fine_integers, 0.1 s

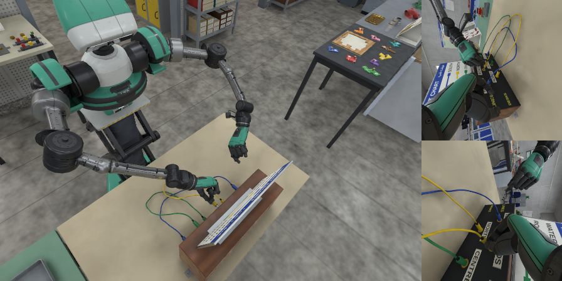R 630 11 125, 62 -2 -78, 3 100 0, 0, tips 17 37 126, 17 47 124, 6 44 67, -10 41 60, -21 40 54. L 590 236 152, 64 -1 -77, 0 100 -2, 19, tips 15 -23 124, 15 -71 126, 7 -44 74, -10 -40 66, -21 -39 59. Base. Camera 843 -329 991, -38 49 -78, 71 70 9
62990,1117,12544,328,24707,-118,0,1672,3682,12563,1734,4692,12414,639,4381,6727,-1022,4148,6010,-2122,4031,5441,58974,23646,15172,-139,24523,-240,1886,1474,-2327,12444,1532,-7065,12563,668,-4362,7398,-991,-3982,6571,-2147,-3936,5912,0,0,0

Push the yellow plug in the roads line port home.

63991,883,12006,339,24744,-163,42,1584,4896,12221,1843,4042,12192,638,4379,6697,-1045,4175,5994,-2041,4027,5509,59153,23636,15073,-140,24541,-237,1869,1465,-2310,12436,1529,-7043,12564,660,-4408,7406,-999,-3997,6569,-2093,-3958,5836,-14,-4,-1
